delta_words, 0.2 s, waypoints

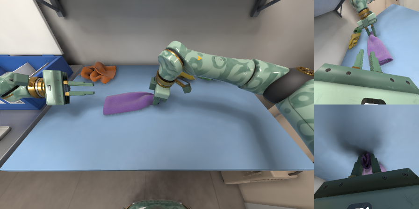R -6 345 317, -26 95 14, -8 13 -99, 23. L -248 260 294, 94 24 23, -2 74 -67, 19. Base. Head 0 50. Camera 1165, 0 77 64, 100 0 0

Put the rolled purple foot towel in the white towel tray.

R down 1 tipaway 0 close 2 L right 4 up 22 away 35 tipnear 7 ccw 10 tipright 5 open 2 B500500500
